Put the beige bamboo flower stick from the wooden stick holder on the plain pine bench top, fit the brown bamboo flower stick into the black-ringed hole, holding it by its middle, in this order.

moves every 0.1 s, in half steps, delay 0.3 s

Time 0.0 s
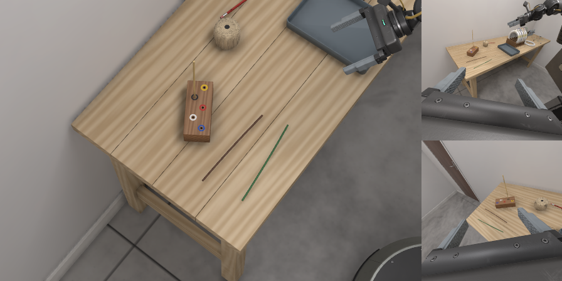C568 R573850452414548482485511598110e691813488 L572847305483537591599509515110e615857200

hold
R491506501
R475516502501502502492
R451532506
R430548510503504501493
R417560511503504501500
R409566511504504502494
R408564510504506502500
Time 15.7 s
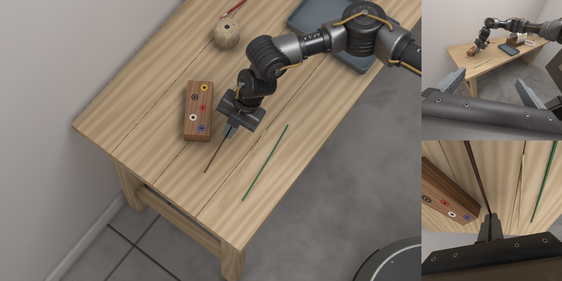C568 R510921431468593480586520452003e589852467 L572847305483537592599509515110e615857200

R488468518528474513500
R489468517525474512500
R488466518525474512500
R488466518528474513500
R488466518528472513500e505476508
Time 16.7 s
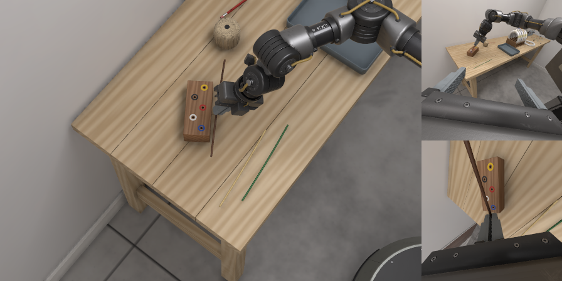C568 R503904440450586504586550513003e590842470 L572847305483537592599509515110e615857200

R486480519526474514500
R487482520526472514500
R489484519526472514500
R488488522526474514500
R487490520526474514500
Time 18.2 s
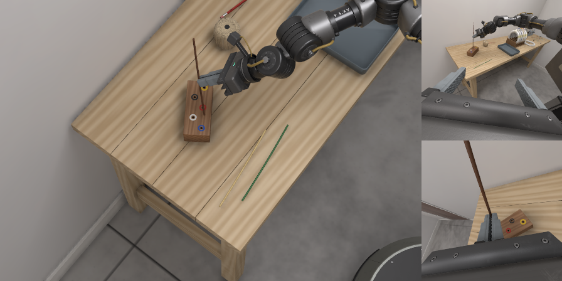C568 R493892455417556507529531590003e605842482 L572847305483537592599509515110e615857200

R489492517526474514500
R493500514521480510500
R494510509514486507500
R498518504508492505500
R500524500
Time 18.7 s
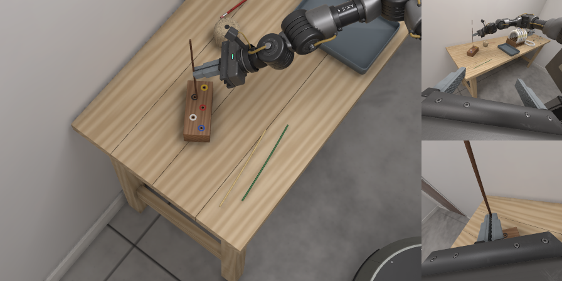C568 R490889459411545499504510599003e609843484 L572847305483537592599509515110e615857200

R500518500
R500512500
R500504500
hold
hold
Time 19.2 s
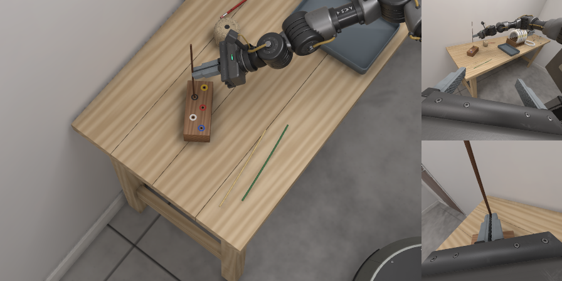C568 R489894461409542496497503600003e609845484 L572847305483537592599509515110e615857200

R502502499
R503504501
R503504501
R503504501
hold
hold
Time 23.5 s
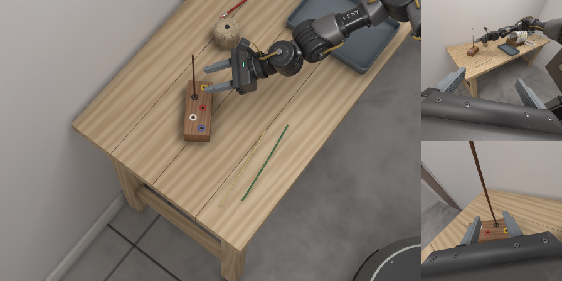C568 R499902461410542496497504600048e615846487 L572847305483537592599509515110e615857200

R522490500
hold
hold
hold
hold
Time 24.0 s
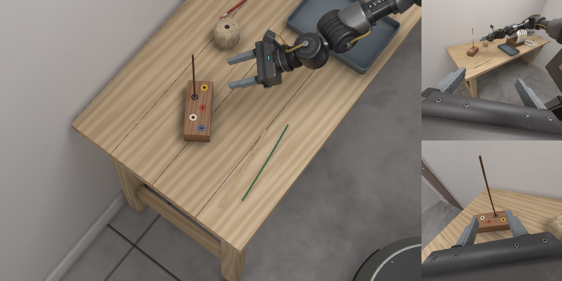C568 R512896462409542495497504600060e627842492 L572847305483537592599509515110e615857200

hold
hold
hold
hold
hold
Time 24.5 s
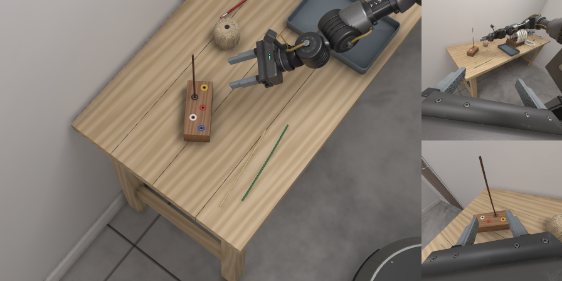C568 R512896462409542495496504600060e628842492 L572847305483537592599509515110e615857200

hold
hold
hold
hold
hold
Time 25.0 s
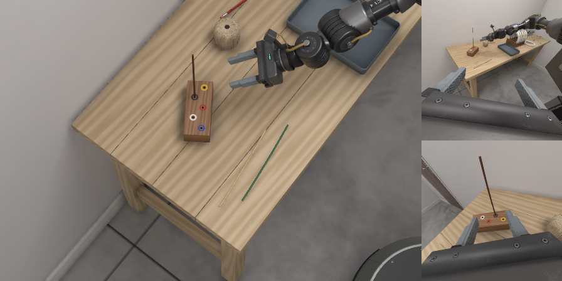C568 R512896462409542495496504600060e628842492 L572847305483537592599509515110e615857200

done
